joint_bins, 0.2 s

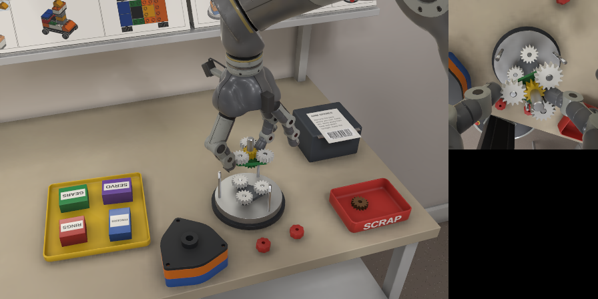R joints -41 29 -22 95 -10 69 60, 579 228 942, 2 -4 -100, 48 -87 5, 51, tips 0 -39 175, 30 94 176, 0 36 177, -30 95 176. Torso joints 682. Base. Camera -134 397 1514, 78 -14 -61, -18 -98 0

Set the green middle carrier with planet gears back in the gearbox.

129 134 130 133 135 115 131 60 128 128 128 128 128 128 128 128 128 128 128 128 128 128 128 128
